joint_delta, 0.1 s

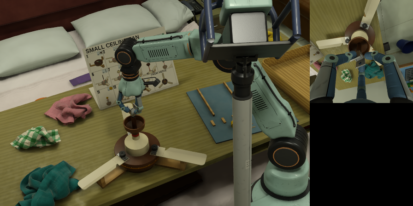R joints -45 23 78 -6 73 -83, 387 375 286, 0 2 -100, -63 78 1, 26, tips 0 -22 146, 15 9 144, -20 13 146. Torso joints 266. Base. Camera -707 728 1290, 70 -28 -65, -42 -91 -6

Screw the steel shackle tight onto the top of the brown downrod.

R500501503500496500485t500505498i501500500m506492497 B500500500
